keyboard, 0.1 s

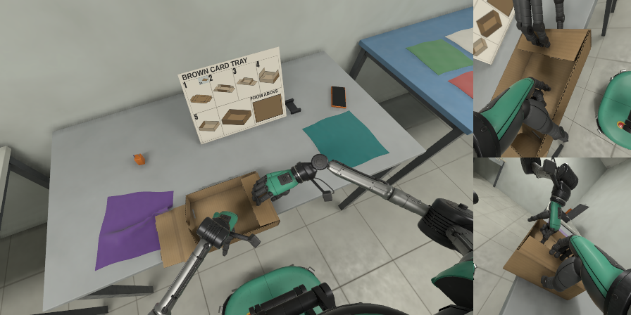R 74 734 265, -39 91 -13, -86 -41 -30, 51, tips 15 14 124, 21 80 125, 4 80 125, -12 80 121, -28 82 109. L -53 769 154, -7 95 -29, -23 -30 -93, 70, tips 15 12 123, 16 -103 125, 6 -44 74, -10 -40 66, -21 -39 59. Base. Camera 1601, -3 86 51, 100 4 0

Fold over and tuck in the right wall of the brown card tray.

R> d1 f1 l1 x11 thumb 1 5 -1 index 0 -2 0 middle 0 -1 0 L> x15
